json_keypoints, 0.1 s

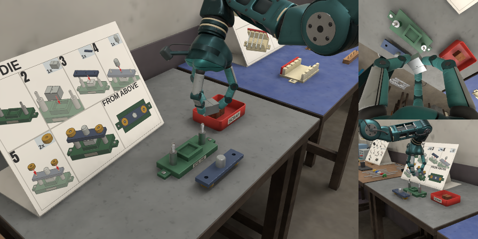R 448 77 141, 0 0 -100, 43 -90 0, 34, tips 0 -28 153, 15 9 150, -26 15 152. Base. Camera -129 558 549, 70 -49 -52, -57 -82 0
{"arm": {"points": [448.5, 77.4, 260.9, 436.4, 101.2, 140.9, 459.5, 52.7, 140.9], "thumb": [0.0, -27.8, 152.6], "index": [15.1, 8.7, 150.4], "middle": [-26.1, 15.1, 152.5]}, "base": [0.0, 0.0, 0.000]}

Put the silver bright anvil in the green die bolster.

{"arm": {"points": [451.9, 98.4, 249.3, 441.0, 114.8, 129.3, 463.1, 82.7, 129.2], "thumb": [0.0, -6.8, 143.6], "index": [7.0, 5.7, 147.0], "middle": [-0.3, 2.2, 139.6]}, "base": [0.1, 0.0, 0.000]}
